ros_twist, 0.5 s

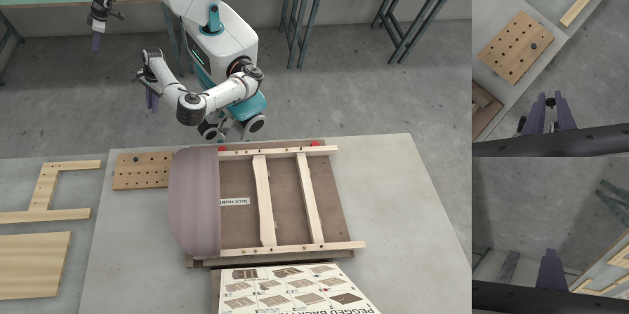R 492 -418 1055, 47 -17 -87, 34 94 0, 0. L 405 20 1001, 29 -2 -96, 31 -94 12, 20. Base. Camera 491 842 1911, -25 -40 -88, -84 54 0

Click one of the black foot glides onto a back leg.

right_twist: {linear: {x: 0.001, y: 0.000, z: 0.000}, angular: {x: 0.00, y: 0.00, z: 0.00}}
right_gripper: {position: 0.000}
left_twist: {linear: {x: 0.000, y: 0.000, z: 0.000}, angular: {x: 0.00, y: 0.00, z: 0.00}}
left_gripper: {position: 0.000}
cmd_vel: {linear: {x: -0.146, y: 0.000}, angular: {z: -0.001}}
